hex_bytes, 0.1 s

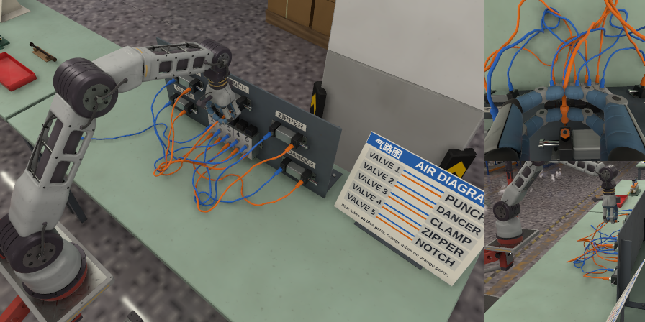R -79 838 946, 4 100 5, -75 0 66, 0, tips 19 -7 130, 18 8 130, -18 11 131, -18 -11 131. Base. Camera 1089, -2 74 67, 100 2 0

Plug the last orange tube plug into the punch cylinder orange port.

7CA7F48027FD8247E4FFF800800800800800800800800800800800800800800800
